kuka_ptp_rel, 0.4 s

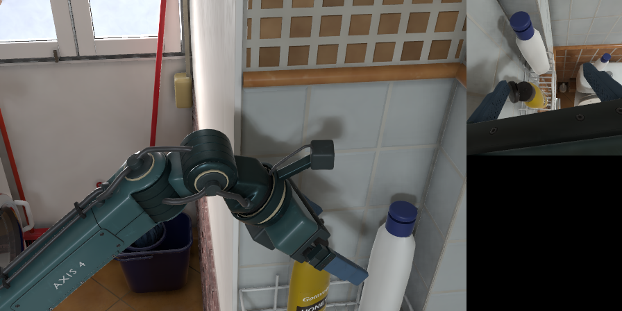R joints 26 -6 71 18 69 -12, 352 -215 1437, 59 -40 -70, -55 -84 2, 110. Camera -112 -422 1917, 64 50 -58, 62 -78 1

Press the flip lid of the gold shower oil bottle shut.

PTP_REL {A1 4.67, A2 -0.62, A3 3.23, A4 -7.95, A5 -1.93, A6 4.51}
